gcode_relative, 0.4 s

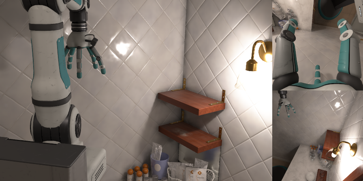R 433 77 1502, 0 0 -100, 0 100 0, 158, tips 0 -90 147, 85 -28 147, 53 73 147, -53 73 147, -85 -28 147. Camera -664 -382 1750, 94 21 -27, 22 -98 1

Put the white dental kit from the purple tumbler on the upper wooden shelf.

G91 G1 X5.4 Y-3.8 Z-6.4 A0.2 B-0.3 C-0.5 S152.0
M100 (thumb) 0.0 7.0 0.0
M100 (index) -7.0 2.0 0.0
M100 (middle) -4.0 -6.0 0.0
M100 (ring) 4.0 -6.0 0.0
M100 (little) 7.0 2.0 0.0
